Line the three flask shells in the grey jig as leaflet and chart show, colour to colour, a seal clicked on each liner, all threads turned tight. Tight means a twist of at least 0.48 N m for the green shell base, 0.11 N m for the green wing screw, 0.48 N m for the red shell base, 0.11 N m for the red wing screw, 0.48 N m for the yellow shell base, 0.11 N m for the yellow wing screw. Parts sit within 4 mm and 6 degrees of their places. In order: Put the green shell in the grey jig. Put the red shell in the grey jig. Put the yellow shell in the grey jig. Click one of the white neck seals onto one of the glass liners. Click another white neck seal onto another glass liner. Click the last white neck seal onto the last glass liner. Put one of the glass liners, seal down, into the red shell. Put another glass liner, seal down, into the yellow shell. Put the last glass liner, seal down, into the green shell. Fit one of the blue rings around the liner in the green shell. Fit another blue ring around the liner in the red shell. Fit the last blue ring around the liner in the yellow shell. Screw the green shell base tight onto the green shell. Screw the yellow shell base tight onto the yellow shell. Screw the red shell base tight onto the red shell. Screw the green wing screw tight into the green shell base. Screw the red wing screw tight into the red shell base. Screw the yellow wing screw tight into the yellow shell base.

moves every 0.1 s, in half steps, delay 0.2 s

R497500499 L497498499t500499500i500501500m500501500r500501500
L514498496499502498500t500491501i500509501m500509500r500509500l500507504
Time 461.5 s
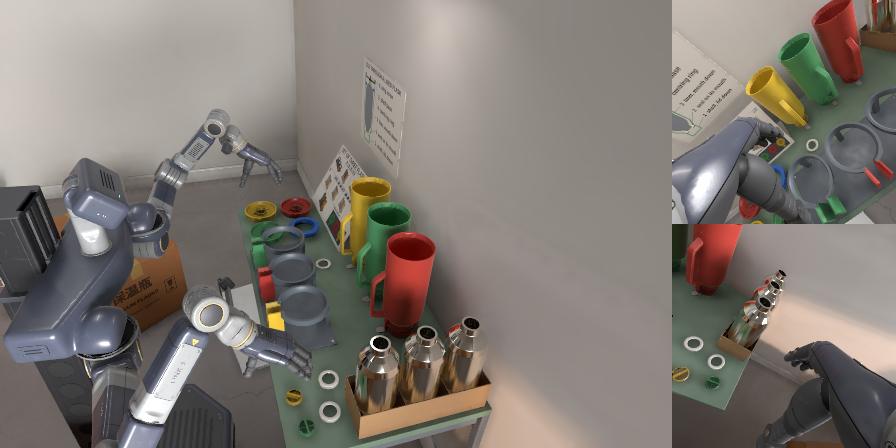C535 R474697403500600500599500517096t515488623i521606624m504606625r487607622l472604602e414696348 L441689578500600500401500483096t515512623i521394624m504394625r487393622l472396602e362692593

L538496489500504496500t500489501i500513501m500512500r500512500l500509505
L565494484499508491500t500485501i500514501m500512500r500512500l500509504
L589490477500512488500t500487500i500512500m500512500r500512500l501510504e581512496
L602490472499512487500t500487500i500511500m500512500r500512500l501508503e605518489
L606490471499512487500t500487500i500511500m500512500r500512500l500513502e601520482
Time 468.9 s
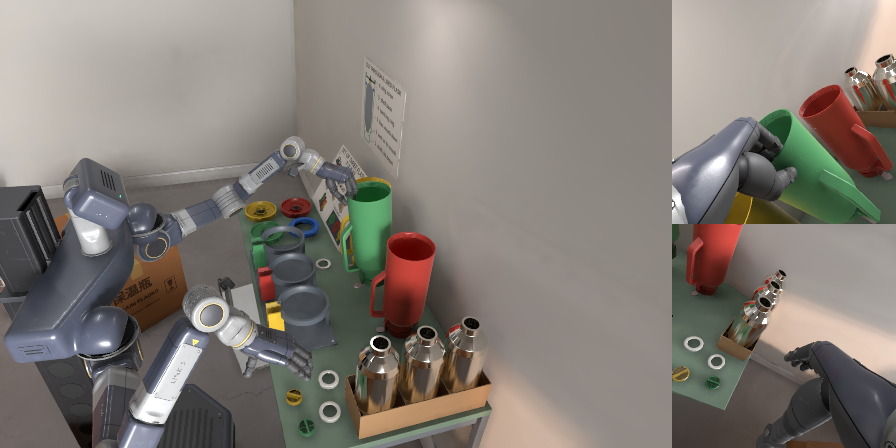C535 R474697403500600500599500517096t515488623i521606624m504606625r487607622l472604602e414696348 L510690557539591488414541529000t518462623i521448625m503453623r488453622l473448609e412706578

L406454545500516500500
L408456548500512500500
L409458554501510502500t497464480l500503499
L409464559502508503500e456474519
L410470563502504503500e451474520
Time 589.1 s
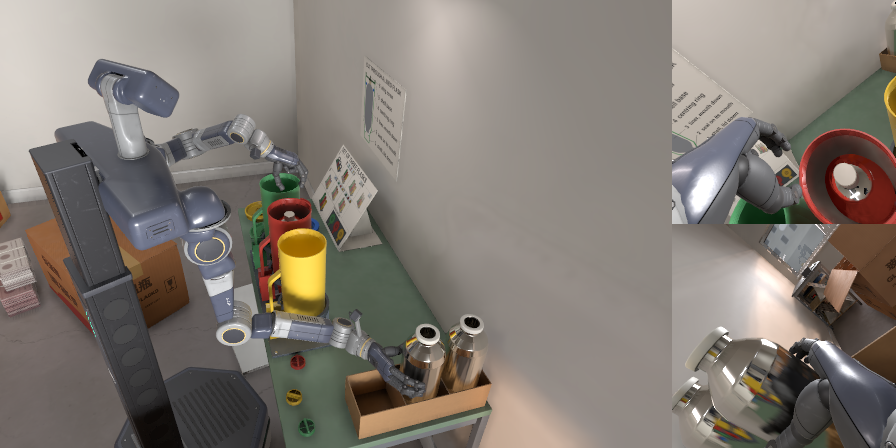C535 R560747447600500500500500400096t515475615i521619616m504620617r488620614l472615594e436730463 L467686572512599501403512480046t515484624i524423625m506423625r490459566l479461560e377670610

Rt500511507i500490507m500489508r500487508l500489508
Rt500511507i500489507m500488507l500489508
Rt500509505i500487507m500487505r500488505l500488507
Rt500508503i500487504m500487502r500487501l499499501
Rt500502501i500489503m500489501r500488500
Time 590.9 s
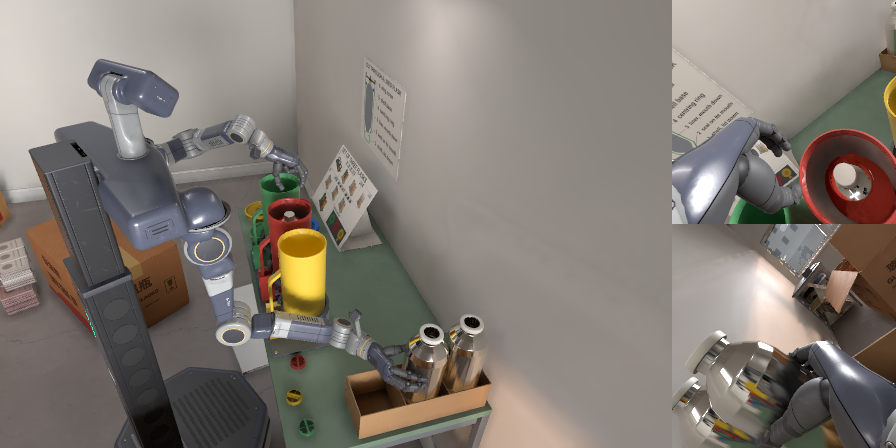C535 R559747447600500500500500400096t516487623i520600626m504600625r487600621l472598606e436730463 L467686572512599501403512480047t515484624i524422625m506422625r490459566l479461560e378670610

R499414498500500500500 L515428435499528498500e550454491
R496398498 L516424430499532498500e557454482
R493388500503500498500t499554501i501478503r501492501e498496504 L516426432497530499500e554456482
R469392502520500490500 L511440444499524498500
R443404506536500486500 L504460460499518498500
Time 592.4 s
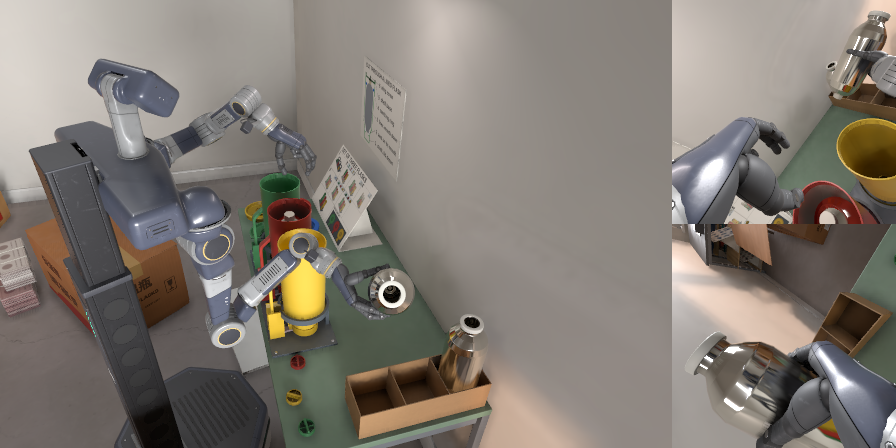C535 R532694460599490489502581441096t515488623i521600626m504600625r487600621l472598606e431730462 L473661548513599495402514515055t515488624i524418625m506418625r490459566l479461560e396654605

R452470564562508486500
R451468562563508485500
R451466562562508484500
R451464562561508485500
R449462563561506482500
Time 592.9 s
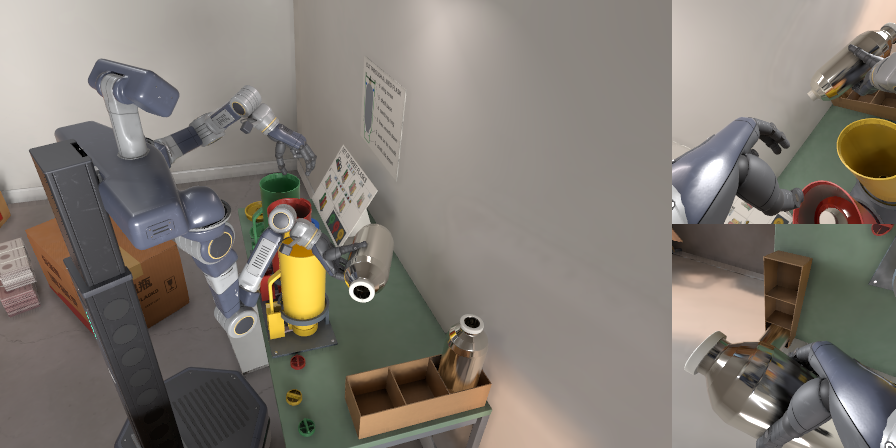C535 R519687477597489477510599495096t515488623i521600626m504600625r488601622l472598606e437729470 L473661548513599495402514515055t515488624i524418625m506418625r490459566l479461560e396654605

R448460561562506479500
R446458558559506479500
R445456556559504479500
R441456554558502477500
R440456552558500477500
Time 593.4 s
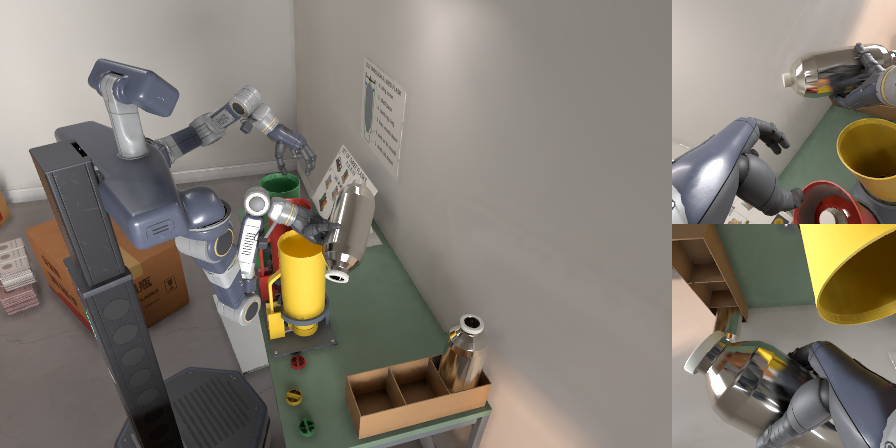C535 R506677494593490466527584548096t515488623i521600626m504600625r488601622l472598606e437727478 L473661548513599495402514515055t515488624i524418625m506418625r490459566l479461560e396654605

R437458551558498477500
R434462549558498477500
R433472547559500481500
R435484543559498486500t497553501r500492501l500498501
R445494533550498491500
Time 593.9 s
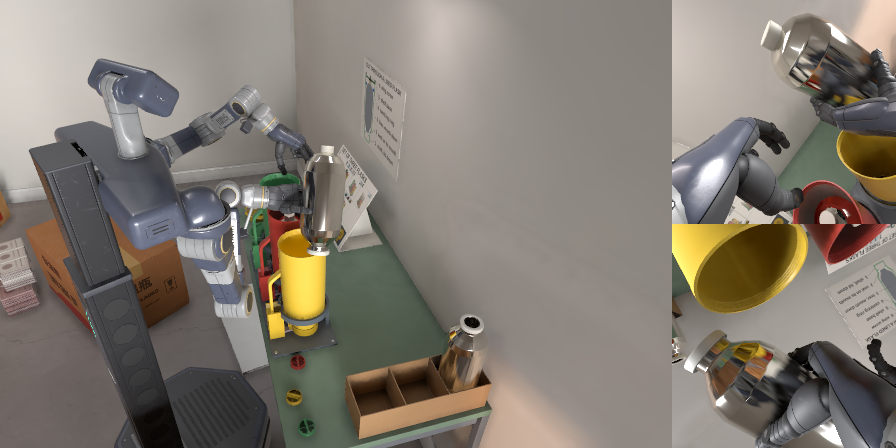C535 R489666508591491461540539583096t516488623i521600626m504600625r488600622l472598606e433727480 L473661548513599495402514515055t515488624i524418625m506418625r490459566l479461560e396654605

R458500523539498495500
R478500511521500497500
R494500501506500499500
R499498498
hold
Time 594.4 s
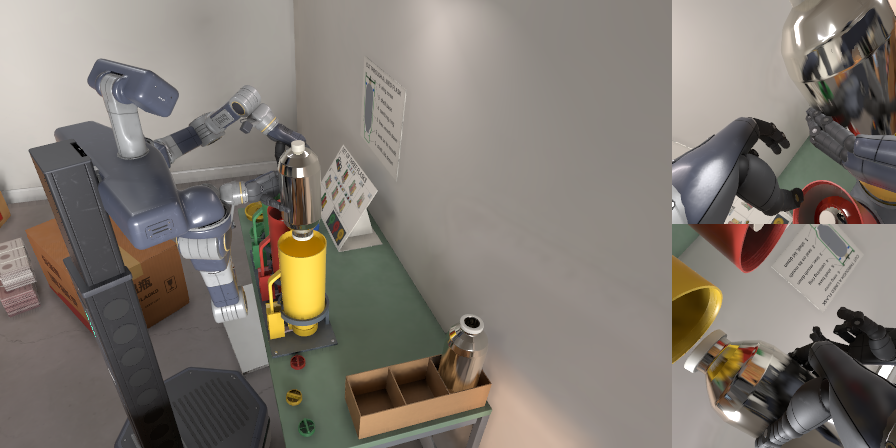C535 R476665517591500460540499591096t516488623i521600626m504600625r488600622l472598606e431727478 L473661549513599495402514515055t515488624i524418625m506418625r490459566l479461560e396654605

R499502498498500501500
R498522497498500504500t496553501i499479503l501498501
R496544498500500507500
R496558498
R498562497
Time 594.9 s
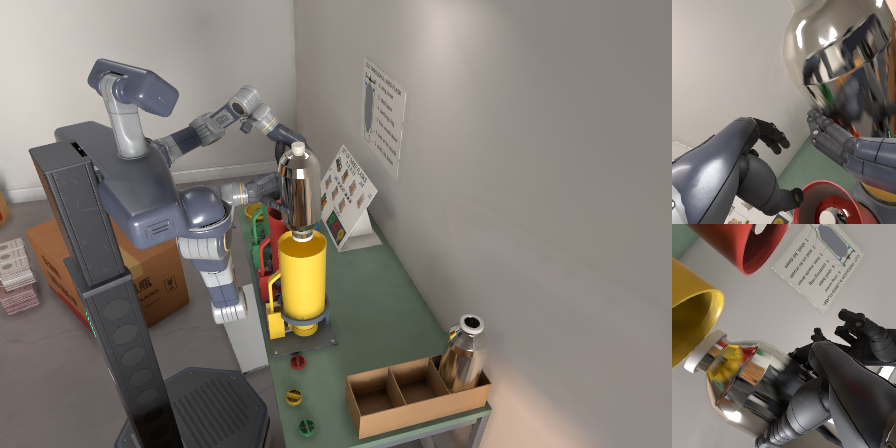C535 R476667517591501460540500592096t516488623i521600626m504600625r488600622l472598606e431728477 L473661549513599495402514515055t515488624i524418625m506418625r490459566l479461560e396654605

R498562497
R499560498t495553501i500479503m501482500l500499501 L500496496500502500500
R499554498 L502478480500512500500
R498546497 L504456460502524499500
R498526497 L508436439502536499500
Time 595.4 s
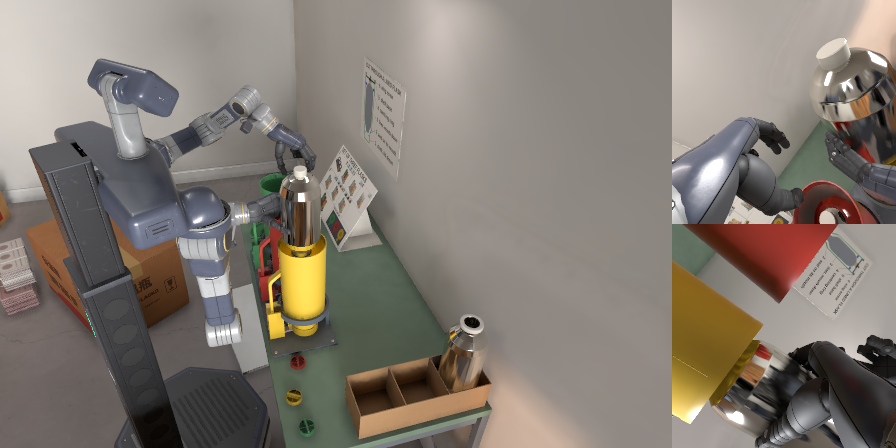C535 R476684517592503460540501592096t516488623i521600626m504600625r488600622l472597606e430730458 L473660548513599495402514516055t515488624i524418625m506418625r490459566l479461560e396654604

L512424423502544499500
L512426414504546500500e560448448
Rt494552501r501492501l500498501 L511434409504546502500e559448439
L508452416505542504500
L506476429505536504500
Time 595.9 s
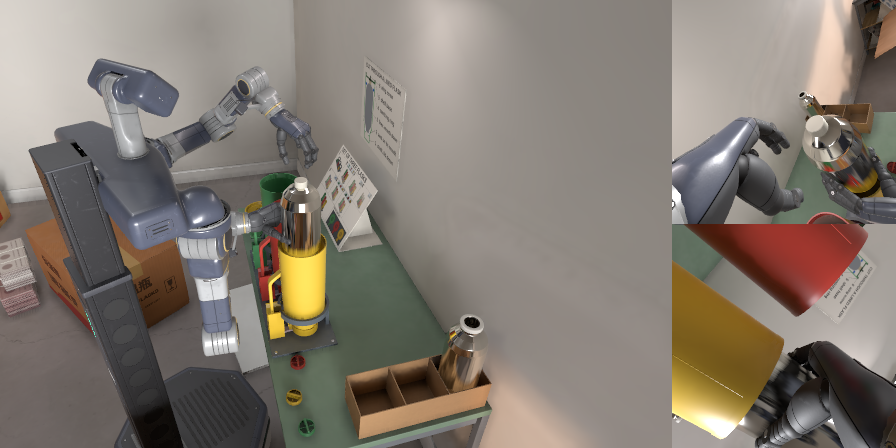C535 R476690516591503460540501592096t516487623i521600626m505600625r488600622l472597606e430730452 L476644531511599493413513548055t515488624i524418625m506418625r490459566l479461560e409644595

L508508451506528506500
L506530471506518506500
L502524487505508504500
hold
hold
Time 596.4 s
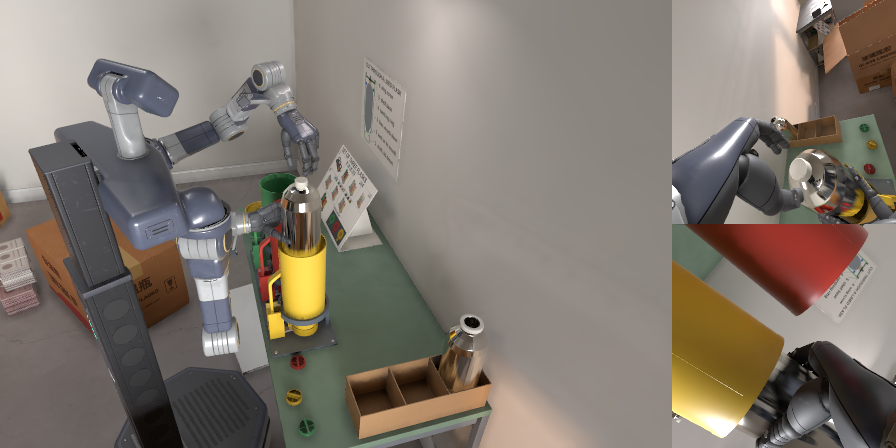C535 R476690516591503460540501592096t515487623i521600626m505600625r488600622l473598606e430730452 L479641515504600496431506573055t515488624i524418625m506418625r490459566l479461560e420640582

hold
hold
Ri499480503l500499500
R496498498 L496500500
hold
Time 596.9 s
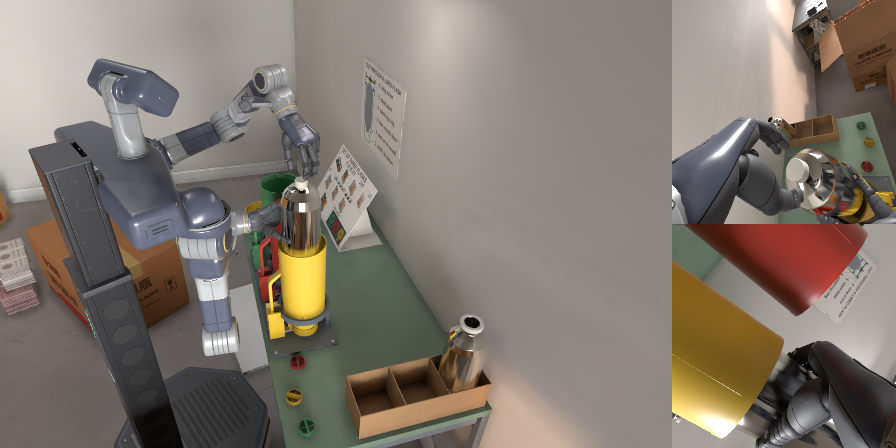C535 R476690516591503460540501592096t515487623i521600626m505600625r488600622l473598606e430730452 L479642515503600497432505573055t515488624i524418625m506418625r490459566l479461560e420640581

Rr500491502l500498501
L497498499
hold
Rr500492501l500499500 L497500499
L501514497
L504530495
L503538493499500498500
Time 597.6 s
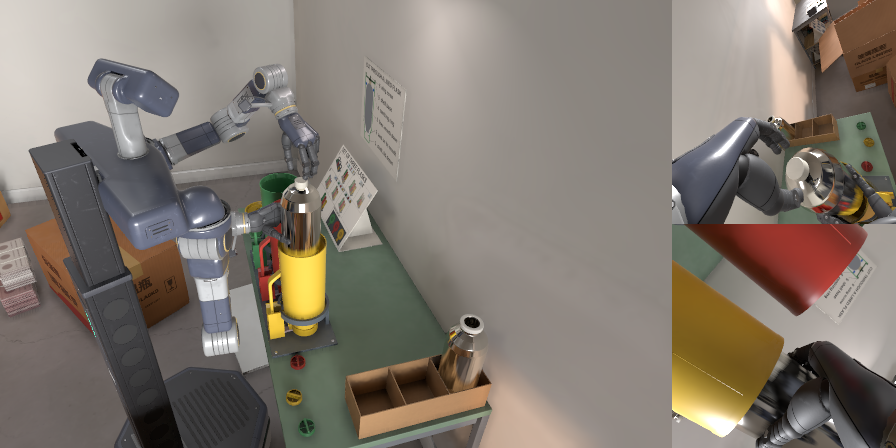C535 R476690516591503460540501592096t515487623i521600626m505600626r488600623l473598606e430730452 L478642515503600497432505573055t515488624i524418625m506418625r490459566l479461560e420640581

L501534495
L501520497e497510507
hold
L496498498
Lt500494500i500504500m500504500
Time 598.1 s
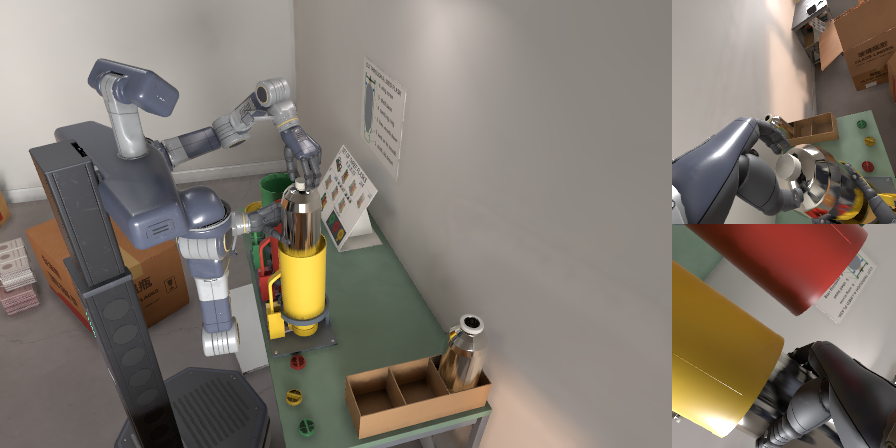C535 R476690516591503460540501592096t516487623i521600626m505600626r488600622l473597606e430730452 L480650514504600496432505573055t515488624i524418625m506418625r490459566l479461560e420645583

Lt500487500i500512500m500512500
Lt500487500i500512500m500512500
Lt500489500i500512500m500512500
Lt500490500i500512500m500512500
Lt500498499i500502499m500501499
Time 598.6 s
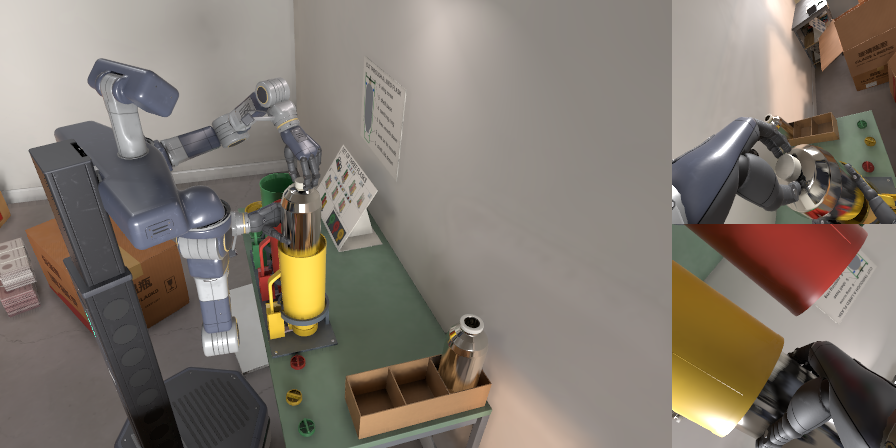C535 R476690516591503460540501592096t516487623i521600626m505600626r488600622l473597606e430730452 L480650514504600496432506573036t515478625i524428625m506428625r490459566l479461560e420645583

Lt502481494i499507497m500507496r500500498l500499498
Lt504465485i497513494m499513492r500500497l501500497
Lt505458480i497519493m499519491l501499497
Lt505461482i497520493r500500497l501499497
L497498499t505461481i497522492m499521491r500500497
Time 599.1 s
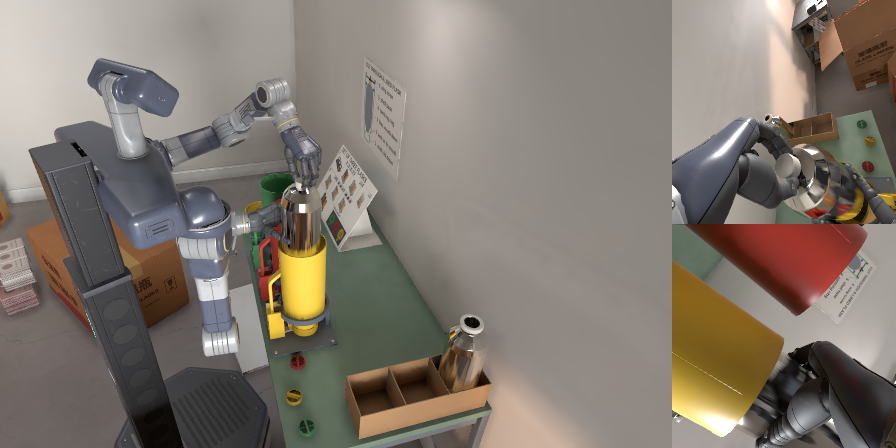C535 R476690516591503460540501592096t515487623i521600626m505600626r488600622l473597606e430730452 L480650514504600496432505573026t515473624i524432625m506432625r490459564l479461558e420645583

Ll500500498
Lr500500497l500500498
Rt495539504i500486503m499486500r500494501
Rt498513503i500495501m500495500r500498500 Lr500499497l500499498
Rt500499500i500501500m500501500r500501500l500501500
Rt500498499i500502500m500502500r500503500l500502499
Rt500497498i500503499m500504500r500503500l500504498 Li498523492r499499498l500499498
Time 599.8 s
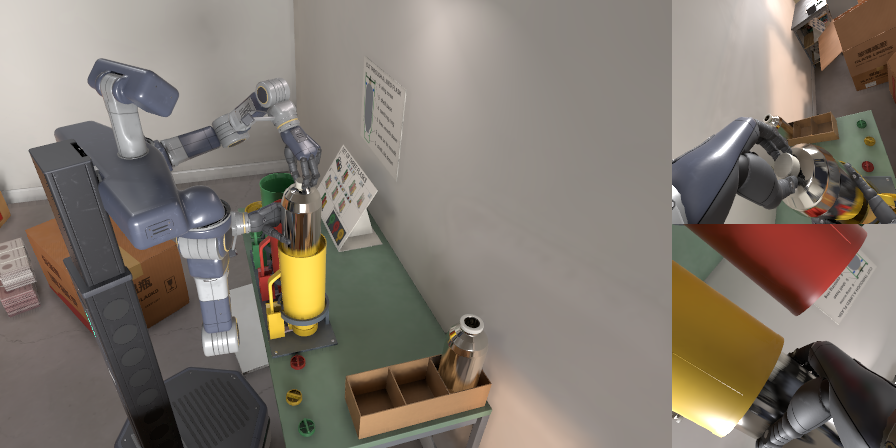C535 R476690516592504460540501592096t515487623i521601626m505600626r488600622l473597606e430730452 L480650514504600496432505573025t514472624i523432625m504432624r490459559l479460553e420645583

R497500499t500497498i500502499m500504500r500504499l500504498
Rt500492495i499510494m500512495r500511495l499513491
Rt498492495i499512493m499511495r500511495
Rt499495496i500512492
Rt500501500i500505497l499506496
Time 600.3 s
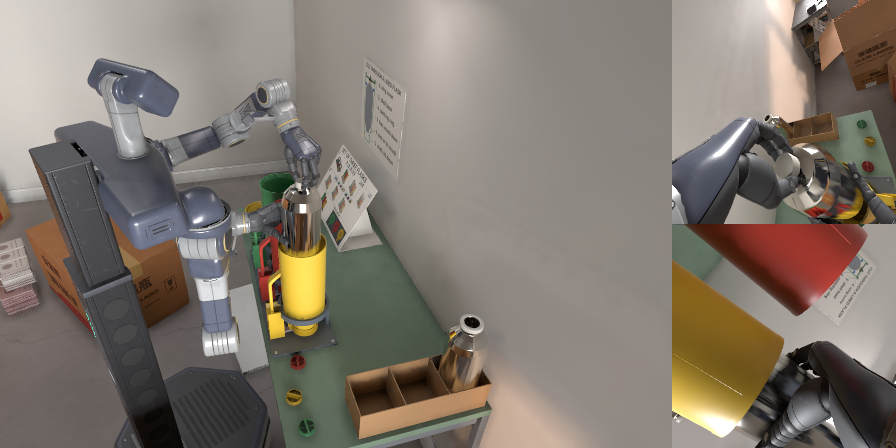C535 R476690516591503460540501592096t516479619i521605624m505607625r488607621l473603603e430730452 L480650514504600496432505573025t515472624i525432625m504433624r490458556l478458551e420645583

Rt501504502l499504497
Ri500498502r499501499
Rt500502500
hold
R494498501t500499500i500505497m500505497r500505497l500504496
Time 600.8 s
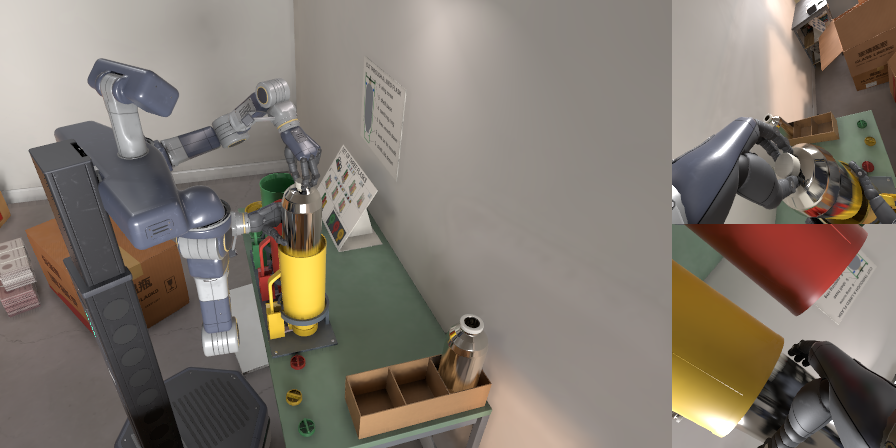C535 R476690516591503460540501592096t515478618i521615618m504615621r488615617l472611598e430730452 L480650514504600496432505573024t515472624i525433625m504433624r490458556l478458551e420645583

R477500509t500495497i500506496m500505496r500506496
R460500519
R444498527t499496497m500502498
R432496531t500499499l499504497 L496500500
R424492533 L496522500
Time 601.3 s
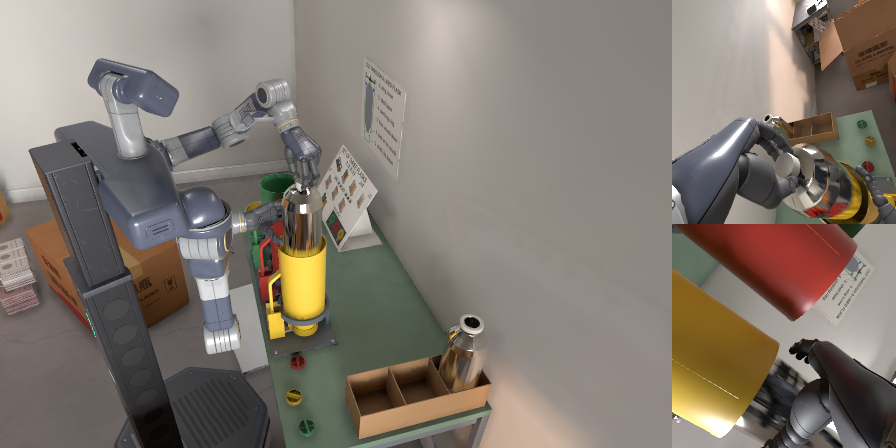C535 R472691518592503460540501592096t515475616i521619616m504619617r487620613l473612597e430730455 L480650514504600496432505573024t515472624i525433625m504433624r490458556l478458551e420645583

R422490533l499504497 L494546501
R436490526 L493562504
R456492517 L493568504
R476496507l500501499 L494572501e483546519
L496574500e482544517
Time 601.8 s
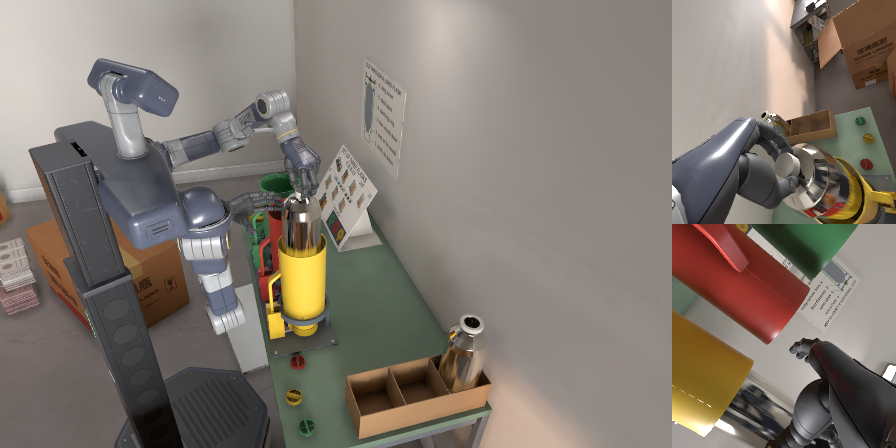C535 R453689527592503460540501592096t515474615i521620615m504620616r487621613l472616593e429729473 L479660514504600496432505573024t515472624i525433625m504433624r490458556l478458551e419652585

L497578499e484550512
L499580498t504461481r500499500e483552510
L499580498e484554505
L499580498e485550502
L499572498e483542503
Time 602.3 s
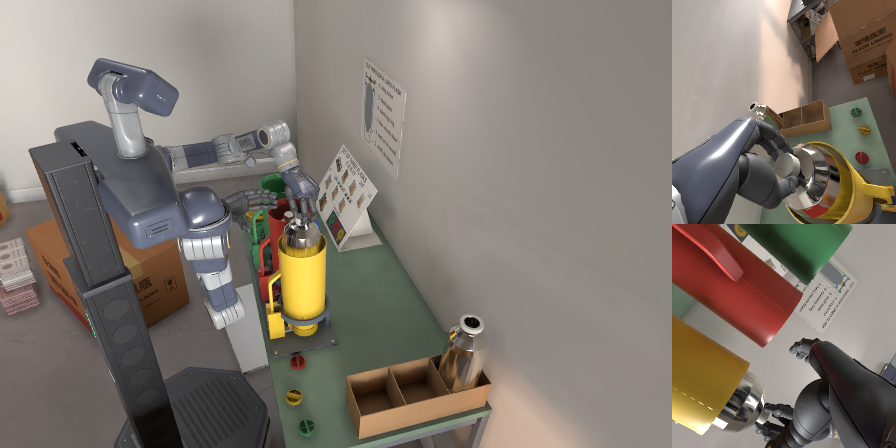C535 R450688528591503460540501592096t515474615i521620615m504620616r487621613l472617592e428728475 L479682515504600496432506573024t515472624i525433625m504433624r490458556l478458551e415666589

L496562498e485536502
L496546498e488528500
L497532499i496523491m502520491e491520501
L500526500
L499524498
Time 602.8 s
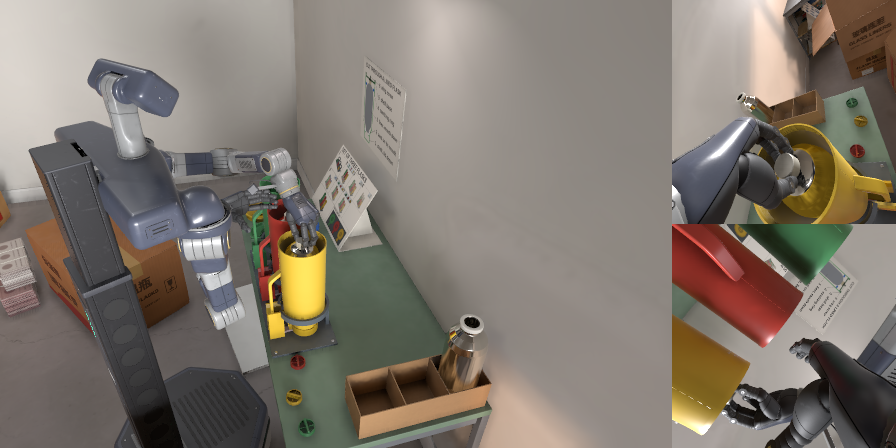C535 R450689528591503460540501592096t515474615i521620615m504620616r487621613l472617592e428728475 L478701515504600496432505573024t514472624i525433625m504433624r490457556l478458551e410677590

L499514498m498520492
hold
hold
Lt506469488i496517494m500515494
Lt502489497i499506498m501505498
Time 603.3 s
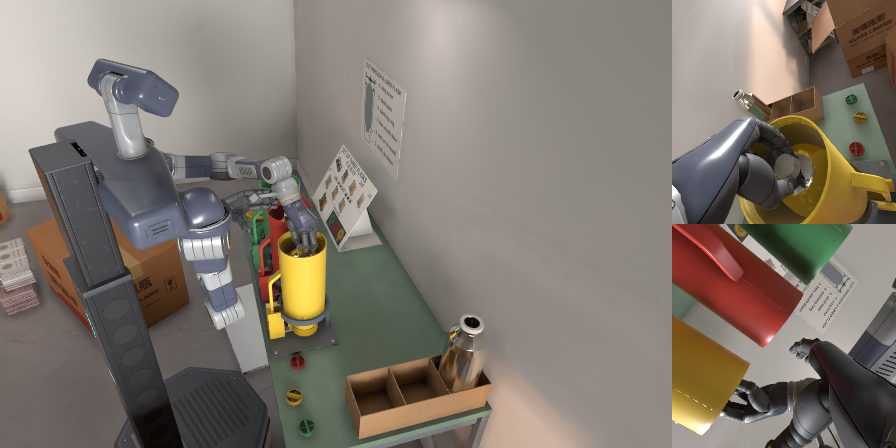C535 R450688528591503460540501592096t515474615i521620615m504620616r487621613l472617592e428728475 L479706515504600496432506573024t512473623i525434624m506432625r490457556l478458551e409680590

Lt500501500i500499500m501499500
Lt500502500i501498500m500498500
Lt500502500i500497500m500497500
Lt500503500i500496500m500496500
Lt502506500i499494500m500495500r500500503l500502504
Lt502504500i499496500m500497500r500501504l500501503
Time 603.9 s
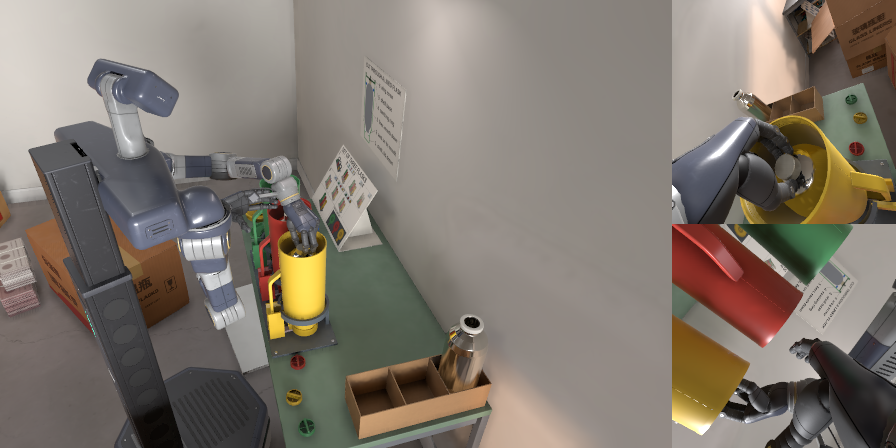C535 R450688528591503460540501592096t515474615i521620615m504620616r487621613l472617592e428728475 L479706515504600496432506573030t512476624i526431625m507430625r490457556l478458551e409680590

Lt502502500m500500501r500502507l501502506
Li499500501r500501504l501501504
Lt501499501r500499503l500500503
Lr500500502l500500502
Lr500500502
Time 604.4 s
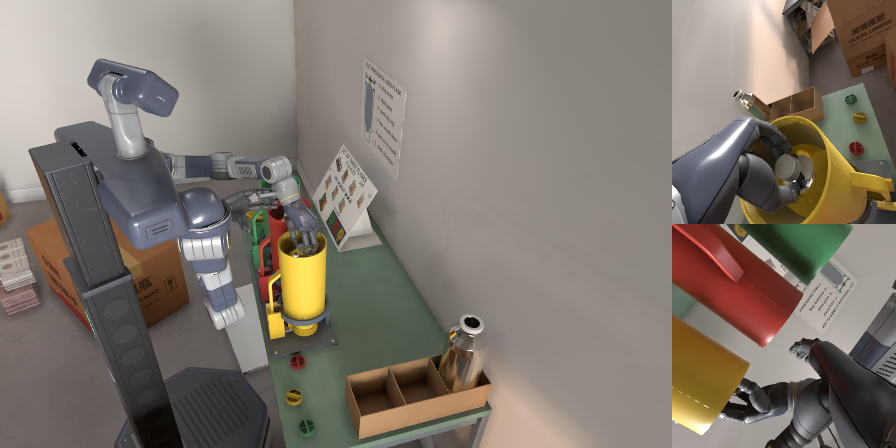C535 R450688528591503460540501592096t515474615i521620615m504620616r487621613l472617592e428728475 L479706515504600496432506573039t514481624i525426625m507427626r490459562l479461556e409680590

hold
L497494499t501503500i500497500m500496500r500501501l501500501
L497470499t501504500i500496500r500501501
L499442498
L499416503r500500501l500500501e516452504
L498400513500498496500r500500501e511442510
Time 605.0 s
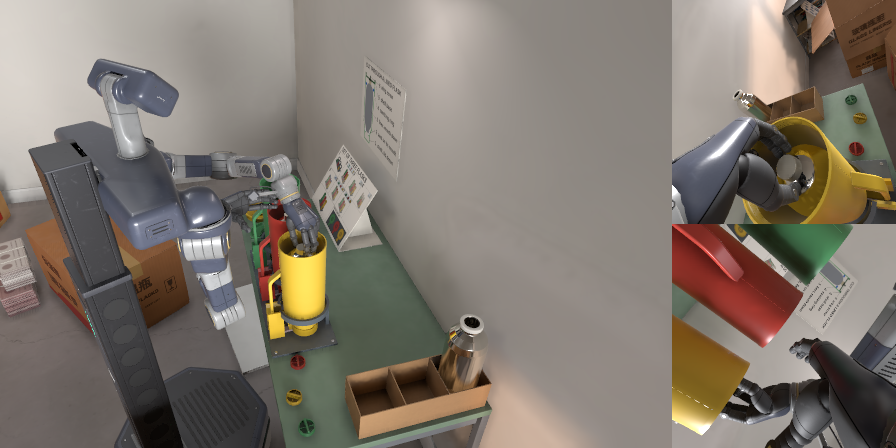C535 R450688528591503460540501592096t515474615i521620615m504620616r487621613l472617592e428728475 L479703515504600496432506573043t515482625i524424626m507424626r490459565l479461559e410679590

L499396529501494490500e499446517
R503498498t500501500i500499501r500499501l500499501 L497402546502492487500e489452521
R527492491489502502500m500499501 L497406558503492486500e480454526
R556486481480502505500 L499408561504490484500
R584480469469502507500 L499412561504490484500
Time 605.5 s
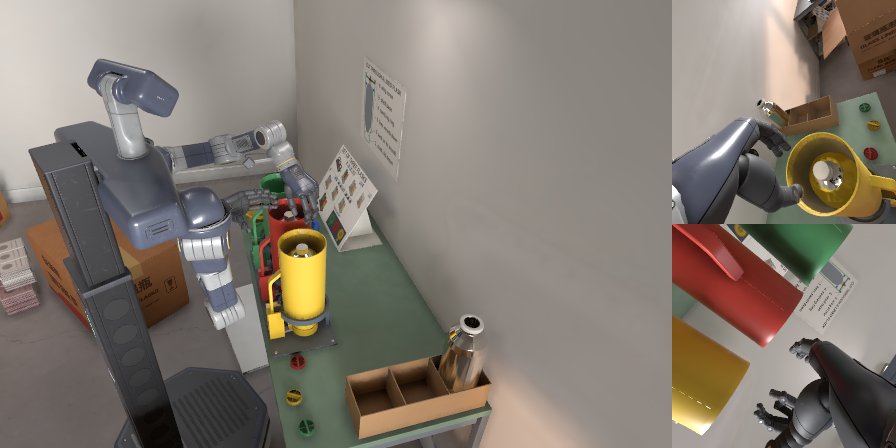C535 R451688528591503460540501592096t515474615i521620615m504620616r487621613l472617592e428728475 L479678521511599497430510571046t515484625i524423626m507423626r490460566l479461560e411665593

R604476459461504509500 L498414564505490481500
R611478452459504510500 L497416565505488481500
R609478449457502509500e503502493 L495420561504488484500e472466519
R606482444455502511500e513500502 L496436549503490486500e476470514
R606486439453502512500 L497454534503494489500
